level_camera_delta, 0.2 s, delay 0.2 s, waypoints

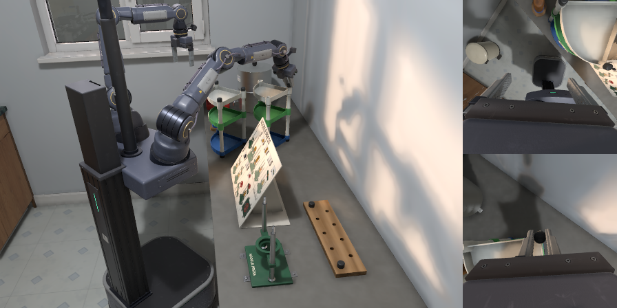R 269 620 1791, 34 87 35, 73 0 -69, 22. L -245 492 1793, 0 100 0, 72 0 -70, 110. Base. Camera 936, -1 49 87, 100 3 0

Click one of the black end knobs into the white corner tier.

R500503500500501501518 L500500500 B500500499
